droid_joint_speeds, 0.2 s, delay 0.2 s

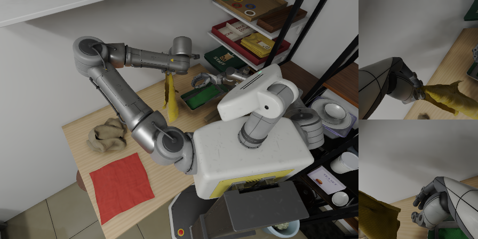R joints 50 40 -56 84 124 -29 10, 672 -4 205, -35 86 -37, 93 38 0, 13, tips 17 38 132, 25 67 134, 7 68 134, -11 71 132. L joints 102 61 -93 131 66 -90 98, 591 174 418, -4 24 -97, -99 -17 0, 0, tips 17 -41 136, 25 -54 136, 7 -54 137, -11 -51 131. Torso joints 842. Base. Camera -163 246 1087, 55 -10 -83, -16 -99 2

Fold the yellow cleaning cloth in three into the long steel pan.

[0.05, 0.01, -0.12, 0.09, -0.07, 0.28, 0.19, 0.77, 0.000, 0.000, 0.000, 0.000, 0.000, 0.000, 0.000, 0.000, 0.000, 0.000, 0.000, 0.000, 0.03, -0.11, 0.02, -0.10, 0.15, -0.13, 0.21, 1.00, 0.000, 0.000, 0.000, 0.000, 0.000, 0.000, 0.000, 0.000, 0.000, 0.000, 0.000, 0.000, -0.002, 0.000, 0.000, 0.00]
